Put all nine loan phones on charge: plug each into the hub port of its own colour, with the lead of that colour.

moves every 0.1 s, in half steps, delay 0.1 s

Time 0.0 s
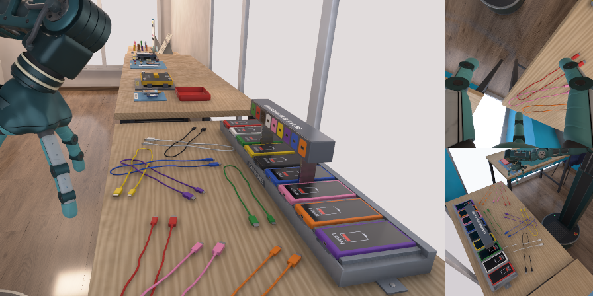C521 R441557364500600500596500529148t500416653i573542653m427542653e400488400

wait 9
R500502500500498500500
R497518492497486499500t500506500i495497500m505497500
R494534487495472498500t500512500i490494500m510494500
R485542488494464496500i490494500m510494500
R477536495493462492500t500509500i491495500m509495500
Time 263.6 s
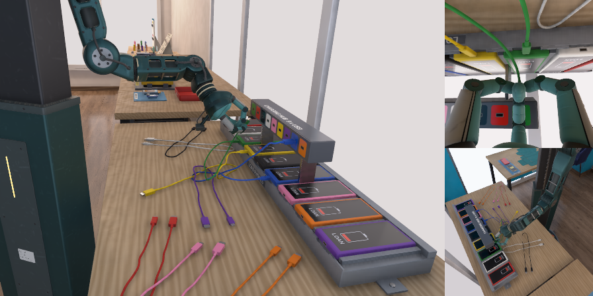C521 R528574506580558515514458590013t500487636i515508637m513493622e424523487

Ri485488487m494503505
R505498502i485489487
R511496502i485489488m498501502
R516496503i485489487
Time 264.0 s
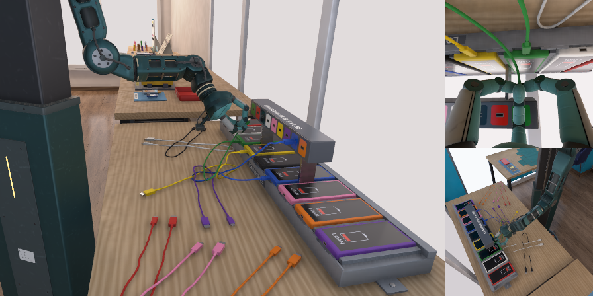C521 R528574506580558515514458590010t500487637i515508637m508495626e425523488

R514494504501500502500i485489487
R510492503i485489487
R504490501i485489487
R500490500i485489487
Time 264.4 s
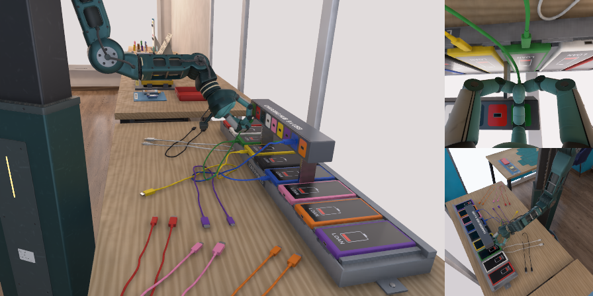C521 R531573507579559516514457589010t500487637i515508637m508495626e427523488

R497488499i485488487m497502503
R497488499t501513490i482487484m499500501
R497488499t501515488i480486481m501499499
R498488501t501517486i478485478m504498497
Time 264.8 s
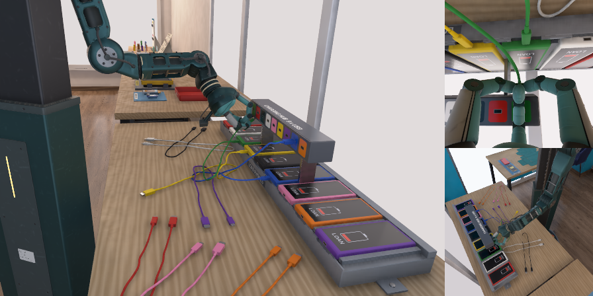C521 R530571507579559516514458589010t500486637i515509638m508495626e426523488

R498490501t501519484i476484475m505497496
R493494498t501520483i474482472m505497497
R488498496t501521481i473482470
R482498496499500503500t501521481i474482471m500500502
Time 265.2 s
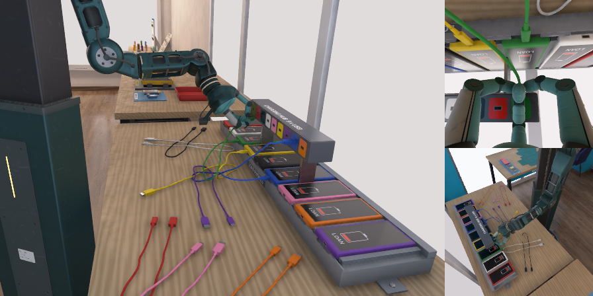C521 R530570506579559516514458589014t500487637i515509638m513492621e425523488

R477496495498500507500t500522482i472484473m503498498
R480490496498500513500
R484486497496500518500
R492478496495498527500t500517487i475485479m498501502
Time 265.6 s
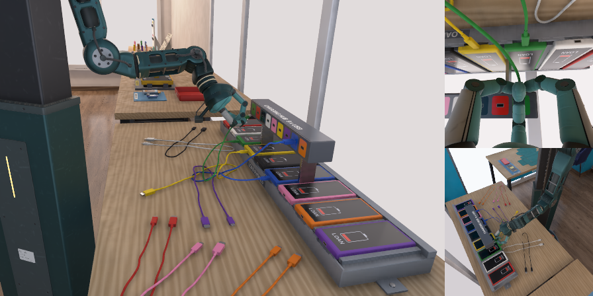C521 R526569506575564515517460590015t500489636i515509637m516491620e425523488

R493474498494498536500t500513490i479488484m494504507
R498472501492498539500t500511493i482490488m491505510
R501474502494498536500t500513491i480488485m495503505
R503478501495498527500m498501501
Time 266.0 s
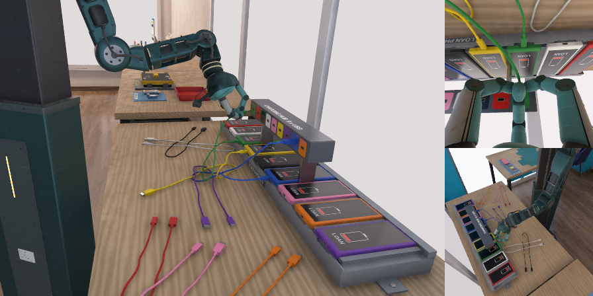C521 R524564505557581512524469592012t500488637i515509638m511494625e436520491

R501486502496498518500t500514489m500500499
R500492500497498510500t500516487i477487481m502498497
Rt500515489i479488483m501500500
R500500500t500511492i483490488m496502504
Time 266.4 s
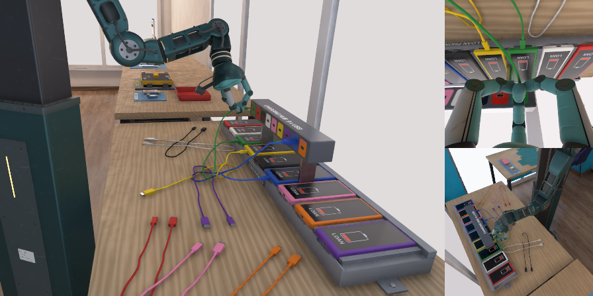C521 R524561506547588511526474593012t500488637i515509638m511493624e441518493

hold
hold
R506502498503500501500t500513490i481489485m500500501
R510504499507500502500t500515488i478487482m502499498
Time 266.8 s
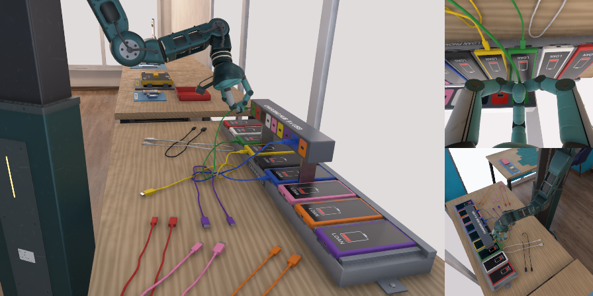C521 R524562506547588511526474593011t500488637i515509638m510495626e441518493

R513502500507500502500t500516487i477487481m503498497
R511500500
Rt500514489i479488483m500500501
R503500501t500511493i483490488m495503506
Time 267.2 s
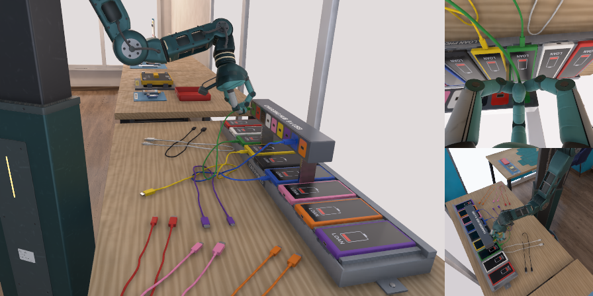C521 R527562506546588514526471592013t500488637i515509638m512493623e443517493

R503500501
R503500501t500511492m496502504
R504500501t500513490i481489485m500500499
R505498502t500516487i478488482m503498497
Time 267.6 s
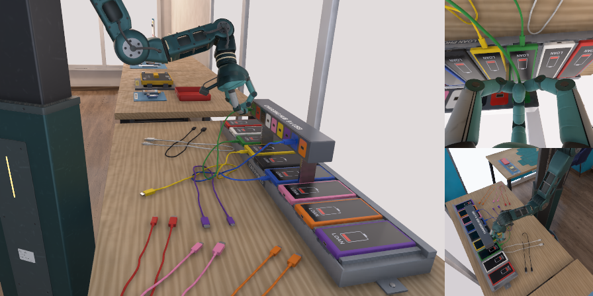C521 R527562506546588514527471592011t500488638i515509639m510494626e444517493

R507498502i477487481m503498497
Rt500517486i476486479m503498497
R507498502t500519485i474485477m504498497
R508498504t500520483i472484474m504498496
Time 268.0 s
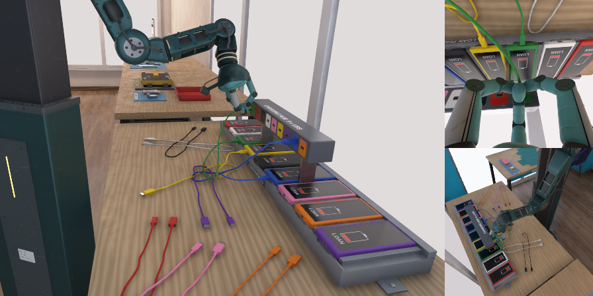C521 R528562506546588514527471592013t500488637i515509638m513493623e444517493

Rt500521481i471483472m504498495
Rm503499497
Rt500521482m501499500
hold
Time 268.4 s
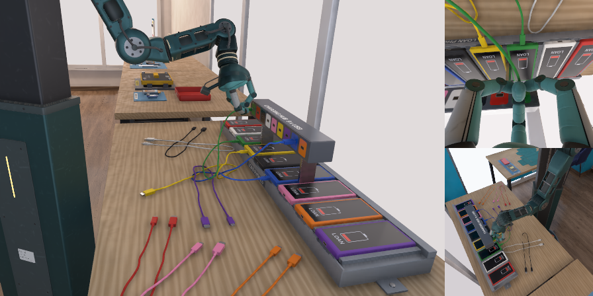C521 R528562506545588514527472592016t500488637i515509638m517490619e445516493

Rt500521481i470483471m501500501
R508498504t500522480i469482469m502499498
R510498505
R513496506
R515494505
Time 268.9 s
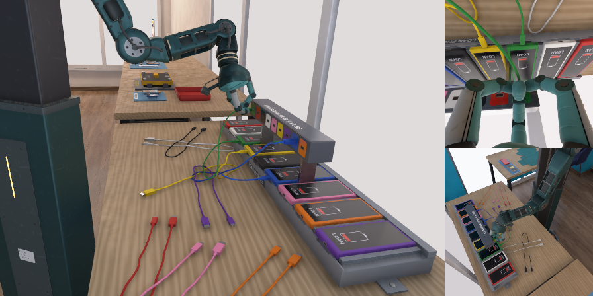C521 R528562506545588514527472592017t500488637i515509638m518489618e445516493

R515494505
R517494507
R517494507
R519494506
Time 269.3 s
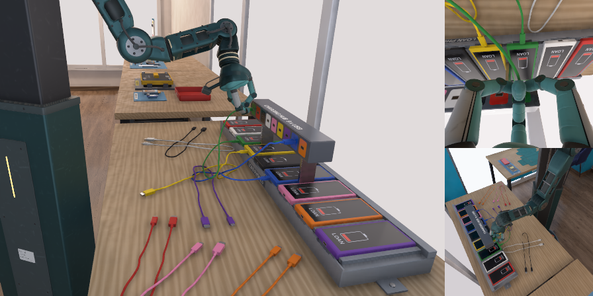C521 R529562506545588514527472592017t500488637i515509638m518489618e446516493

hold
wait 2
R513494506t500512491i482489487
R512494504t500500499i499499500
R510494503500500494500t500499500i500500501m499501500
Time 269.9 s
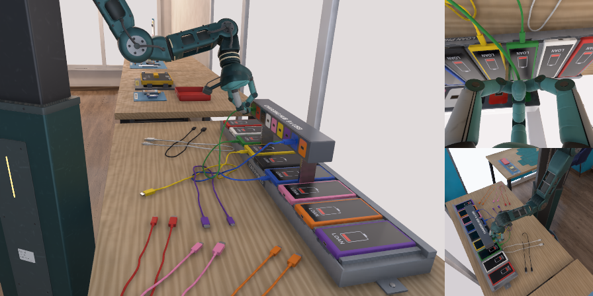C521 R529562506545588514527472592018t500487637i515509638m518489618e446516494

R505494502501500491500t500499500i501500500m498501501
R494488500502500489500t500499499i501500499m497502501
R480480496502500489500t500499499i501501499m496503503
R459472491502502489500t500493498i505503497m480511511
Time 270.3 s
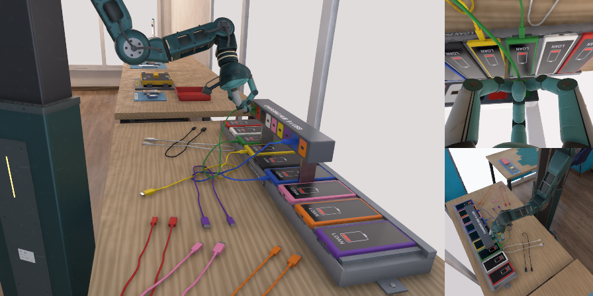C521 R529559506552584515525469592019t500485637i517510639m516491619e442518492

R441468489504506486500t500491499m473515515
R425474497511520477500t500495500i502501499m474515514
R413488507519536468500t500501500i499499500m482511509
R416510521526552470500t500503500i496498500m490506504
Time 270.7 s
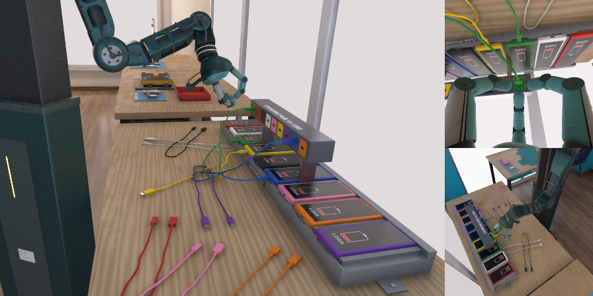C521 R514554506566574513531458585022t500478637i521512637m489506634e424523488

R428526529528562477500m494503502
R447542537528568490500
R459552542528570496500m498501501
R467552545527570499500
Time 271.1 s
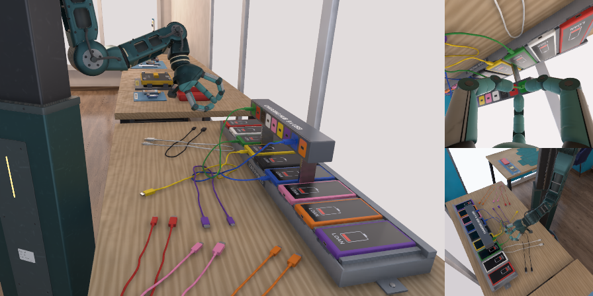C521 R502561512575565492559439553023t500480636i518510636m484509636e417524487

R465548546525572498500
R465538544523574498500
R464530542519574500500
R466520542515574501500
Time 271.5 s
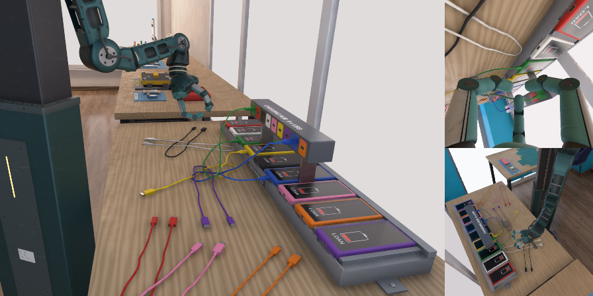C521 R494570521565568465574433507023t500480636i517510636m483510636e424522495

R465514540514574504500
R461506535513574508500
R455500528515572512500
R449496524516572516500
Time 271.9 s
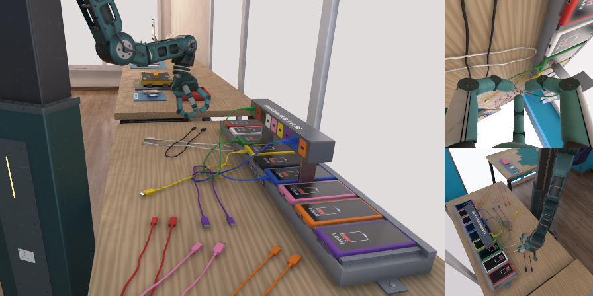C521 R485572528537574444569438463023t500480636i517510636m483510636e431519505

R445492517519572517500
R440486510523572517500
R436482505525570517500
R433478502527568516500
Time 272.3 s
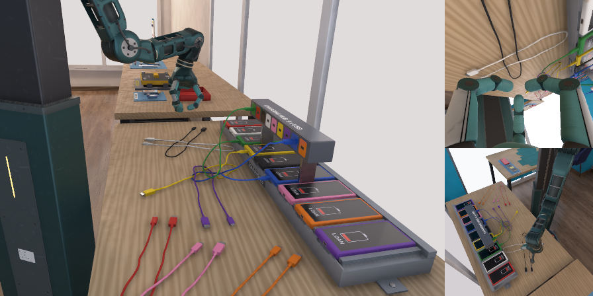C521 R472570531499585448546454424023t500480636i517510636m483510636e433519503

R432474498531566515500
R433472496531564510500
R437474496528558507500
R450480496523546505500
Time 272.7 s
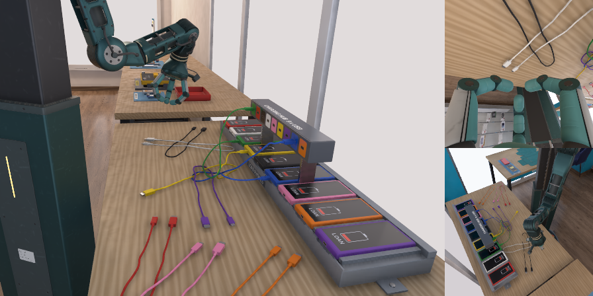C521 R457564532473593474509476403023t500480636i517510636m483510636e423523491

R465488497516530503500
R485494499507516502500
hold
hold
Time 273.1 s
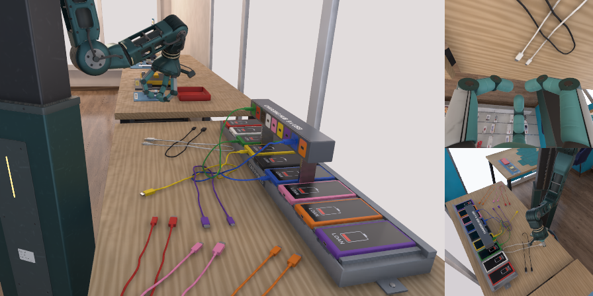C521 R452563532469594486494483402023t500480636i517510636m483510636e417524487

hold
R500502500
R497510499e500510500
R498526501e500528500
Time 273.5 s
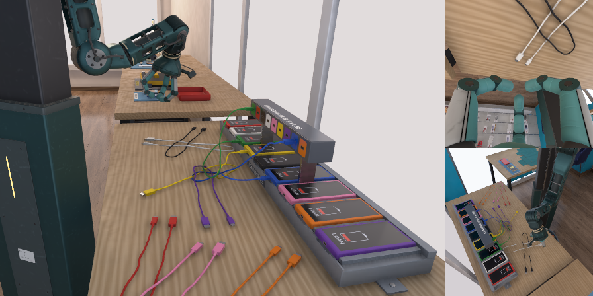C521 R453563532469594485495483402023t500480636i517510636m483510636e418525487

R500540500e500542500
R502546499e500546500
R500542500e500544500
R500528500e500532500
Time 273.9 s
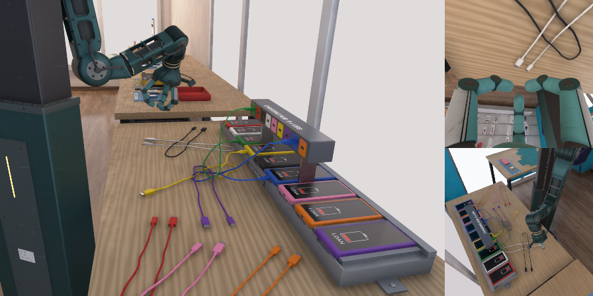C521 R453573532469594485495483402023t500480636i517510636m483510636e417534487

R500512500
hold
R500500500
hold
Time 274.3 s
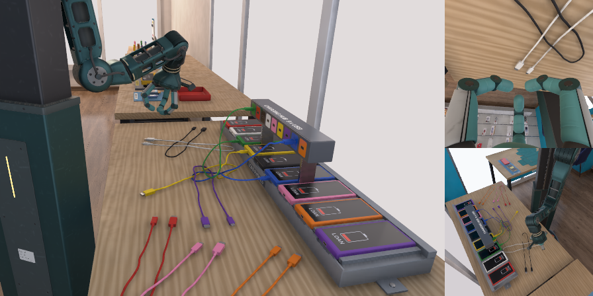C521 R453574532469594485495483402023t500480636i517510636m483510636e418535487

hold
R494508487500514500500
R484516474500528500500
R477524457501546502500
R472530450501556502500
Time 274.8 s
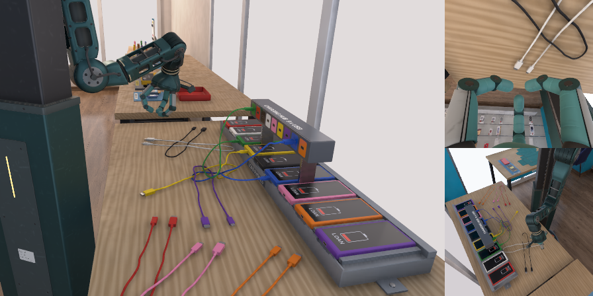C521 R451576528467594490482483403023t500480636i517510636m483510636e411536482

R470540449499558503500
R473546454499550503500
R484544474500530500500
R495536491499512498500
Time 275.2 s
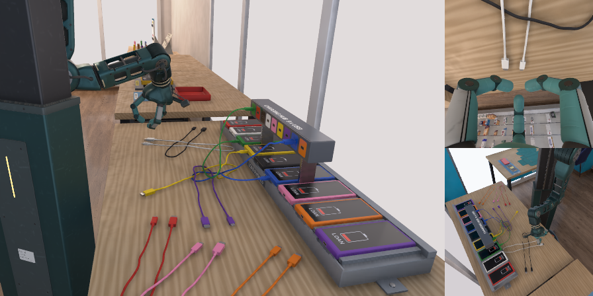C521 R445584519464593503447482417023t500480636i517510636m483510636e396535475

R500520500
R500508500
hold
hold
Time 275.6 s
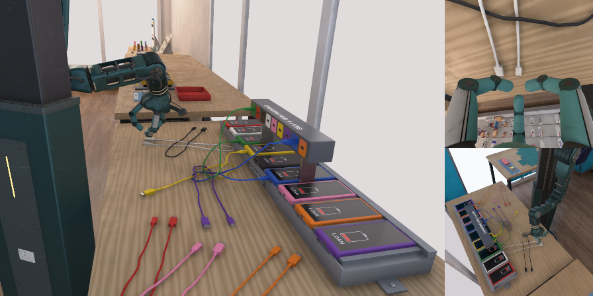C521 R445588519465593504445482419023t500480636i517510636m483510636e395535475

hold
R500514500
R503530501
R503538501501500502500
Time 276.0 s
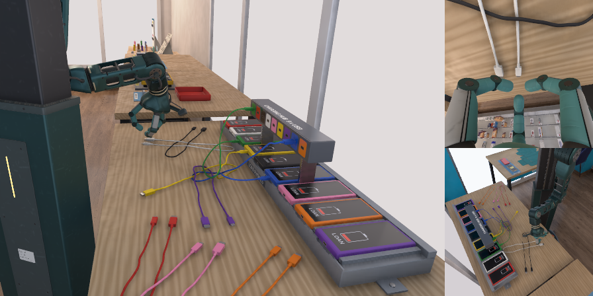C521 R445590519465593504445482418023t500480636i517510636m483510636e395535475

R503534501
R500528500
R500520500
R500512500
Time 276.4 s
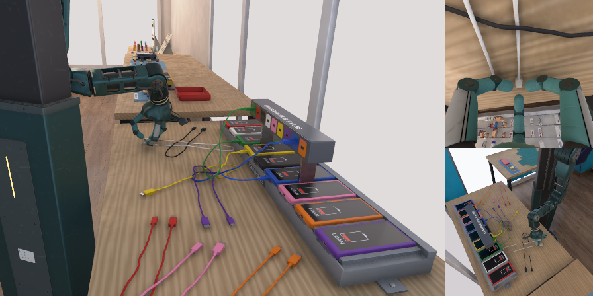C521 R445597519464593504445482418023t500480636i517510636m483510636e396535475

hold
hold
hold
hold
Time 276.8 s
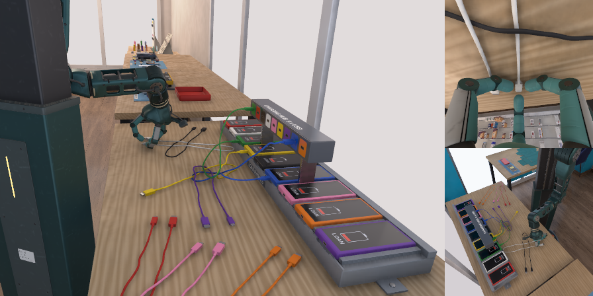C521 R445598519464593504445482418023t500481636i517510636m483510636e396535475

Rt500505500i496497500m504498500
R500502500
Ri496497500m504498500
R500502500t500504500i495497500m504497500
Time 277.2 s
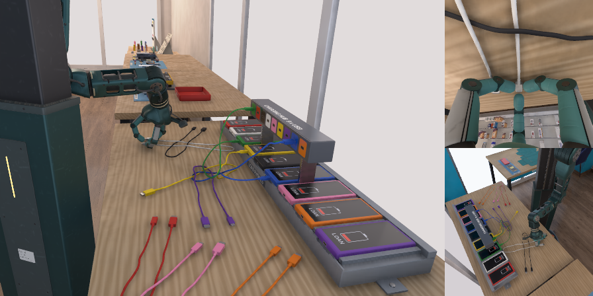C521 R445598519464593504445482418015t500485636i514508637m487508636e396535475

Rt500499500i499500500m504498500
Rm504497500
Rm504497500
Rm504497500
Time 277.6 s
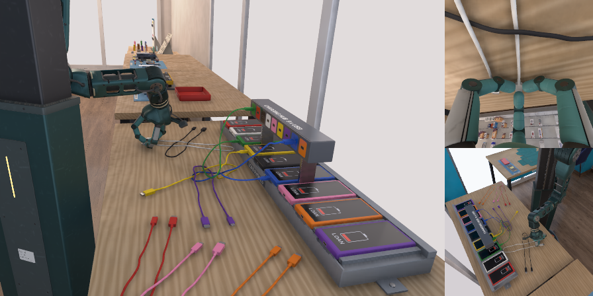C521 R445598519464593504445482418012t500484636i514508637m491505636e396535475

R500502500498500494500m504497500
R500504500499500490500m504497500
R500506500499500485500t500502499i496498498m502499499
R500510500498500482500t500506497i492495495m505497496
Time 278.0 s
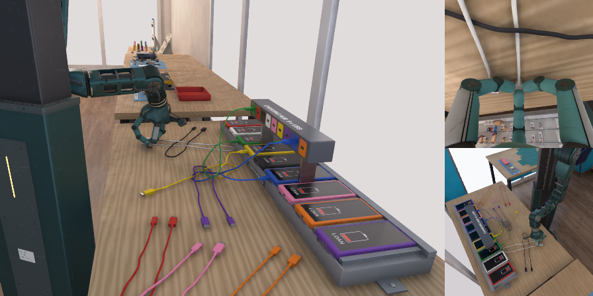C521 R445598519470595504444485419009t500484636i514508637m495503635e394534473

R500510500498500482500t500509495i488493491m508495493
R500510500499500484500
R500506500499500490500
R500502500m502499499
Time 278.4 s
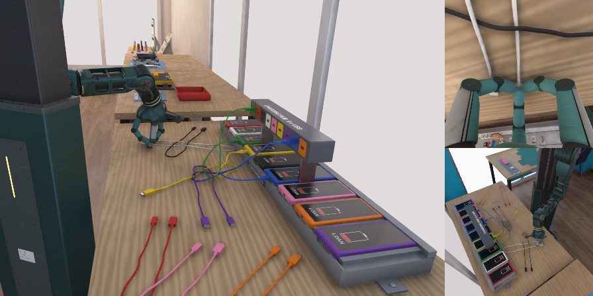C521 R445599519481598502443491419006t500484636i513508636m502499629e390533470

R500500500t500509494
R500498500
Rt500506496i491495495m497502503
Rt500504497i494497497m495503505
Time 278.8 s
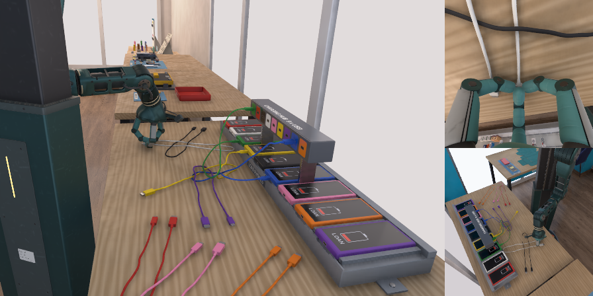C521 R445599519481598502443490419006t500485637i513508637m502499629e390533469

hold
hold
R502476493500496500500t500507496i492495494m501499499
R504454482501494502500t500510493i488493490m505497495
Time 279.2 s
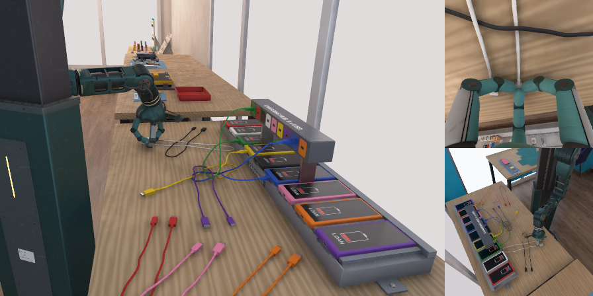C521 R445597518481598502443490418005t500485637i513508637m499501632e390533470

R511446458499488504500t500512491i484491487m508495492
R516454431498482505500t500514490i482490485m508495492
R523470409496478506500t500515488i480489483m507496494
R528488399494476506500t500517487i479488481
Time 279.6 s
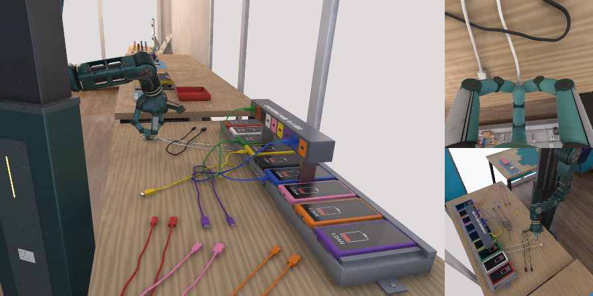C521 R448587505478597499453488412009t500485637i513508637m507496624e388533477

R531496394494476506500
R532498398494474506500m501500500
R547504416491466510500m500500501
R566508445488454515500
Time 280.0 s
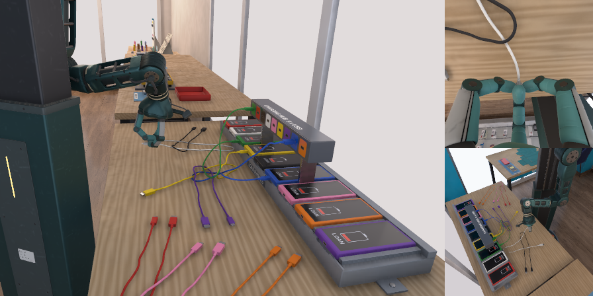C521 R455587485474596490472483406011t500485637i513508637m509495623e400535482

R582512497485448518500
R589516543485446518500
R591520568483446517500
R586518572482446515500
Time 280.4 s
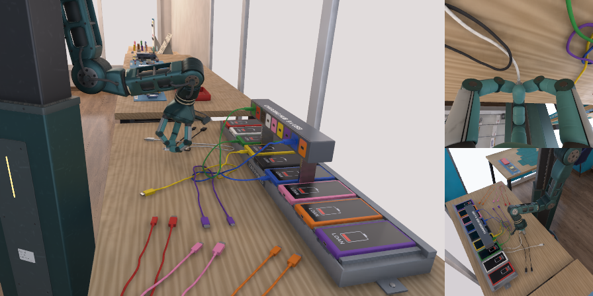C521 R473590489470590469512471405011t500485637i513508637m509495624e427534483

R579514574481440513500
R568512574482434510500t500519486i476486479m503498499
R559510573481430507500
R554508570482430504500
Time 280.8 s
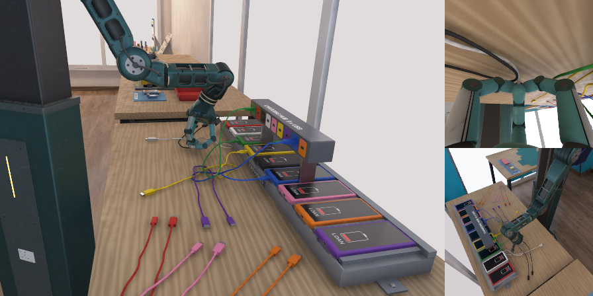C521 R489593503484582445555461426012t500486637i514508638m511494623e448525497

R543506561486428503500t500519485i474485477m502499499
R531506553489428500500
R518504540491428499500
R513500531494426500500
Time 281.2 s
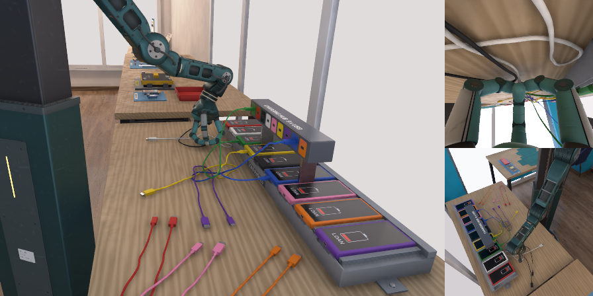C521 R497594515515576436584456467013t500487637i514508639m513493622e452519510

R509500525496426499500t500517487i475485478m499500502
R505500521498426501500t500514490i479488483m496503505
R503498514502426506500t500510493i483490488m492505508
R503496508506426511500
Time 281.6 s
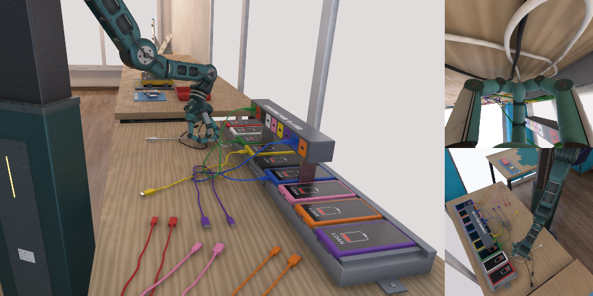C521 R499593520545575452589457516011t500487638i514508640m510494626e441525508

R503496501507428514500t500511492i482490487m496502503
R504494499503428516500i484491488
R504494501502428518500
R506494500501428521500m498501502
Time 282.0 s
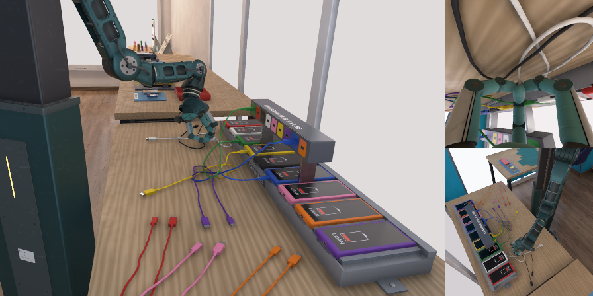C521 R500592521553583481574465558009t500487638i514508640m507496628e432531500

R510492499501432527500
R511490496499434532500t500512491i483490487m499500501
R513490495495438535500t500514489i481489485m501499499
R511490496492444532500t500515488i479488483m503498498
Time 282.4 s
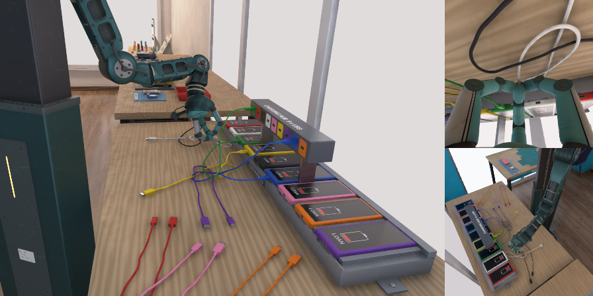C521 R502591521537593503545479587009t500487638i514508640m507496628e434531497

R510492499491458524500t500517486i477487480m504498496
R506494500493470515500t500516487i478487481m503498497
R502498499494484508500t500513491i483490487m497502503
Rt500511491i485491488m495503505
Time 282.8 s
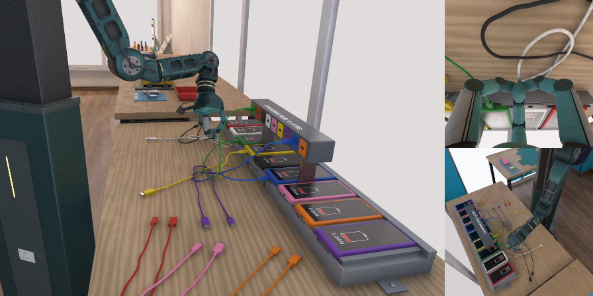C521 R503589520524597506526488596011t500487638i514508640m510494625e438529499

R500500500500500500500i485491488
Ri485491488
hold
hold
hold
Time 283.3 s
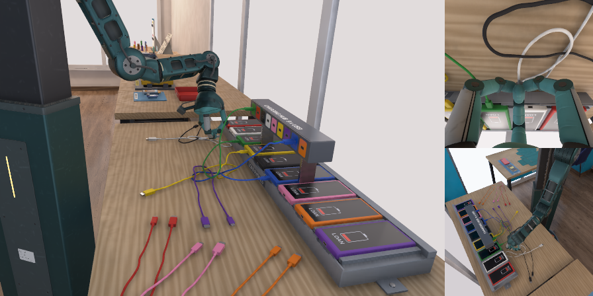C521 R503589520524597506526488596009t500487638i514508640m507496628e438529499

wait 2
R511498513502504506500
R524496527504508511500
R534496537503512514500t500512490i484490488m499500501
R534498537503512514500t500512491i485490489m498501502
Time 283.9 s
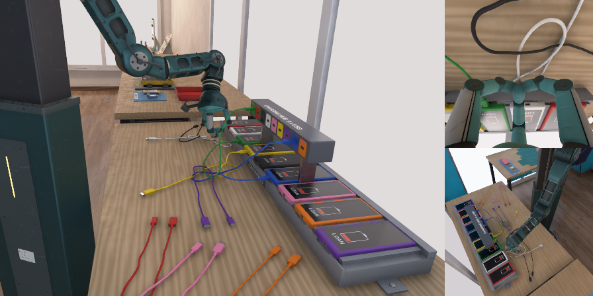C521 R507589525518598506531488594009t500487638i514508640m507496628e446524504

R533496529503508509500i484490488m499500501
R529496515i485490489m498501502
R522498507501502502500i485490489
R514498504i485490489
